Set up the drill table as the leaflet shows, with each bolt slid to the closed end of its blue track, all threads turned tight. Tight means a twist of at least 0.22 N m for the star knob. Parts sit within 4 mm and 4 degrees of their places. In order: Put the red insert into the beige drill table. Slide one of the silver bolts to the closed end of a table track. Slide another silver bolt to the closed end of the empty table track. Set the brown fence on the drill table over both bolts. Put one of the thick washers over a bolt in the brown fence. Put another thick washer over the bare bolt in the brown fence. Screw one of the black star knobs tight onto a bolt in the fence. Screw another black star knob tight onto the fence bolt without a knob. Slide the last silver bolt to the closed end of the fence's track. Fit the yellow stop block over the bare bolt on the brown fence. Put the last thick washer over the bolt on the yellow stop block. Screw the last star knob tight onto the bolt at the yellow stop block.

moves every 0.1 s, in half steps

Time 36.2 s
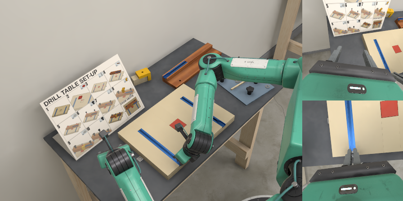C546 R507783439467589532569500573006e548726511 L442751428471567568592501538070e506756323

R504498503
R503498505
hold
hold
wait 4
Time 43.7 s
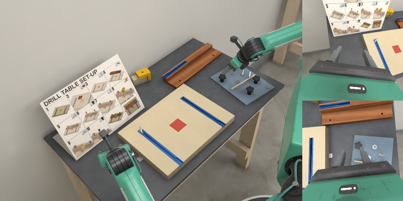C546 R575769558457583535564501577046e689703550 L442751428471567568592501538070e506756323

R607512566502498502500e598480421
R605522564e581480426
R594530558504500503500
R564540539
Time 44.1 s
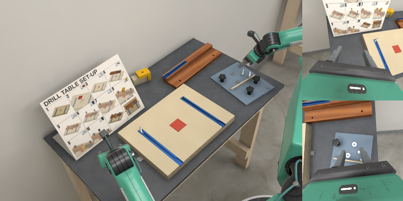C546 R597774572455582536563501577046e708699534 L443751428471567568592501538070e506756323

R534544518
R511530506
hold
hold
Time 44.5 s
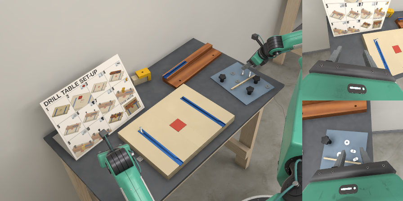C546 R601781575455582536563501577046e709698534 L442751428471567568592501538070e506756323

hold
R501496496
hold
R499496496
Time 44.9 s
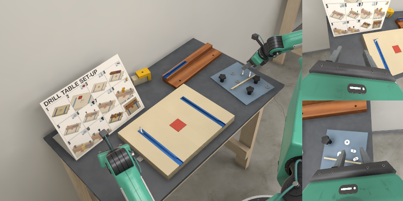C546 R601780574455582536564501577046e709698533 L442751428471567568592501538070e506756323

R499496494
hold
hold
R500498498
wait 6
R502498498
hold
hold
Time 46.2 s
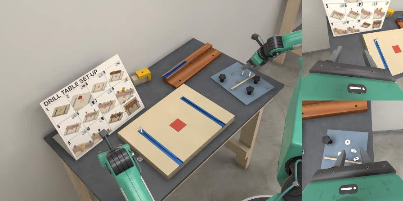C546 R601780574455582536564501577046e709698534 L442751428471567568592501538070e506756323

hold
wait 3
R493514505500498500475
R484530510500496500500
R484536510500496500500
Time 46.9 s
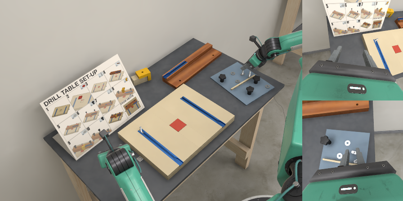C546 R599785575455582535562501578021e706699536 L442751428471567568592501538070e506756323

R491534507
R496530501
R498526500
R500516498
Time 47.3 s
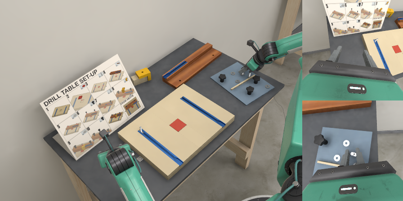C546 R597791576454582535562501579021e703701540 L442751428471567568592501538070e506756323

R500504498
hold
R500496498502500500479
hold
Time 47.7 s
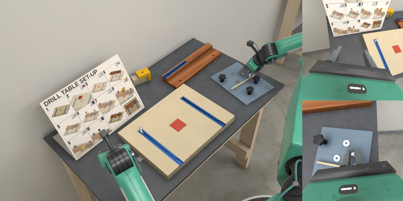C546 R597792576454582535562500579007e702702540 L442751428471567568592501538070e506756323

hold
hold
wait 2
R494482485500490500500
R485470467500480500500
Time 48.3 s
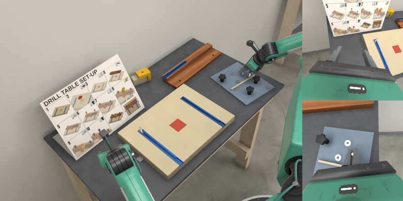C546 R596790575453582533558500582006e703701540 L442751428471567568592501538070e506756323

R473470441500468500500
R461476420500458500500
R450482400500446500500e481488517
R446486388500436502500
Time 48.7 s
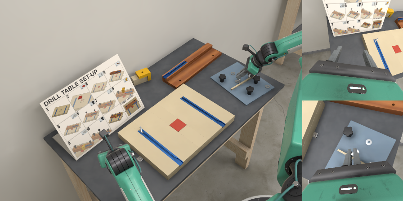C546 R588785557445582516527500596006e701697541 L442751428471567568592501538070e506756323

R445488381500432502500
R445490379498432500500
R447488380498434500500
R449488380500434502500
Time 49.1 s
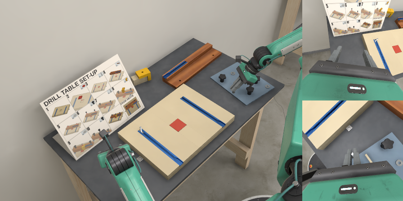C546 R576783531444582487478500598006e691696548 L442751428471567568592501538070e506756323

R449490380500432502500
R449490380500432500500
R451490380500432500500
R453490383500432500500
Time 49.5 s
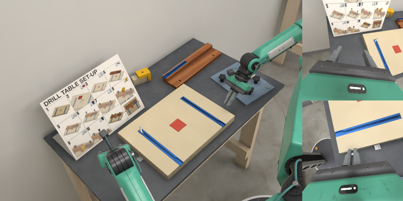C546 R566782506457582462434500575006e674705558 L442751428471567568592501538070e506756323

R454492385500434502500
R459494396500440502500e371546531
R471502420500454500500
R481510446500468500500
